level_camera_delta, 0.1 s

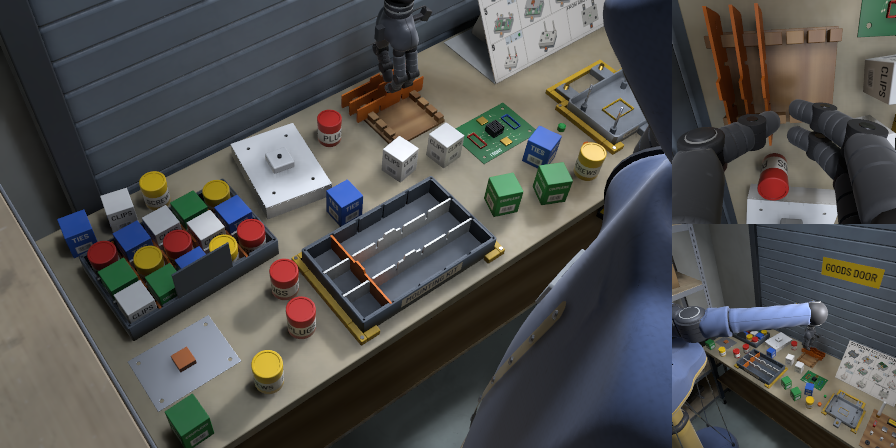R 128 1146 1286, -1 100 -2, 49 -1 -87, 7, tips 0 -15 176, 15 14 178, -15 15 178. Base. Camera 1268, 0 79 61, 100 0 0

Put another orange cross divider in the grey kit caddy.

R504509525502490500500i500500500m500500500
